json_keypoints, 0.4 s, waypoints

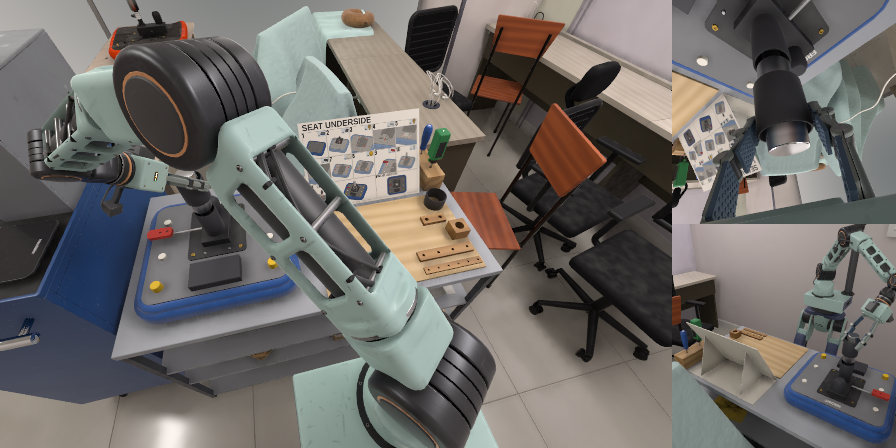R 580 354 288, 56 -32 -77, 49 87 0, 64. Base. Camera -6 118 770, 61 -14 -78, -23 -97 0
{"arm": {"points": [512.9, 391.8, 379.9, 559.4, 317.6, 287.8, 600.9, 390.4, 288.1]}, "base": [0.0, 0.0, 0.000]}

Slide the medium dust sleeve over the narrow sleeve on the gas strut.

{"arm": {"points": [511.7, 392.7, 296.5, 560.5, 322.6, 204.2, 597.4, 387.7, 204.7]}, "base": [0.1, 0.1, 0.000]}
